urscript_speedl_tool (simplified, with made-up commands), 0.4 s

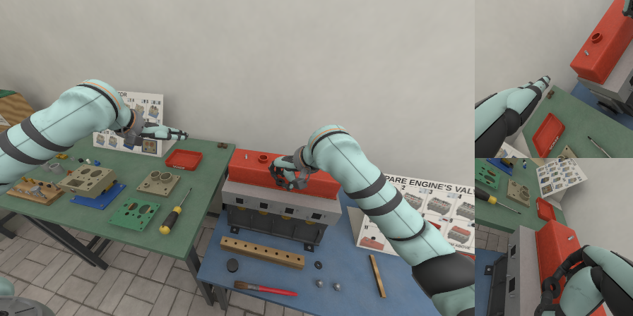R 114 387 348, 0 100 -1, -55 1 83, 11, tips 15 23 91, 15 54 91, 6 38 53. L -204 307 388, -1 100 0, -47 -1 -89, 25, tips 46 -87 63, 22 -120 81, 4 -129 86. Base. Head 16 35. Camera 1429, -1 64 77, 100 2 0

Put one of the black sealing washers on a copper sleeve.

right: speedl(in_tool([0.004, 0.231, -0.024, 0.01, -0.01, 0.29]), a=5)
right: rq_move(255)
right: set_thumb([0.000, 0.000, 0.000])
right: set_index([0.000, 0.000, 0.000])
right: set_middle([0.000, 0.000, 0.000])
left: speedl(in_tool([0.000, 0.000, 0.000, 0.00, 0.00, 0.00]), a=5)
left: rq_move(178)
left: set_thumb([0.000, 0.000, 0.000])
left: set_index([0.000, 0.000, 0.000])
left: set_middle([0.000, 0.000, 0.000])
set_base([0.000, 0.000, 0.000])
set_head([0.00, 0.00])
